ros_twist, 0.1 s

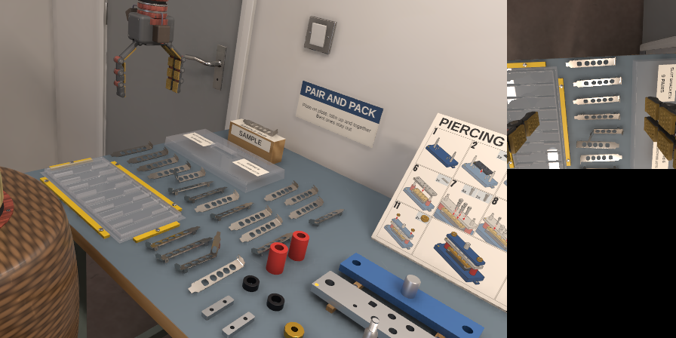R 520 238 176, 0 -1 -100, 100 1 0, 132. Base. Camera -69 -593 485, 70 57 -42, 68 -72 16

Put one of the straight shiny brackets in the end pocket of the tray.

twist: {linear: {x: 0.099, y: 0.098, z: -0.164}, angular: {x: 0.00, y: 0.00, z: 0.00}}
gripper: {position: 0.092}
cmd_vel: {linear: {x: 0.000, y: 0.000}, angular: {z: 0.00}}
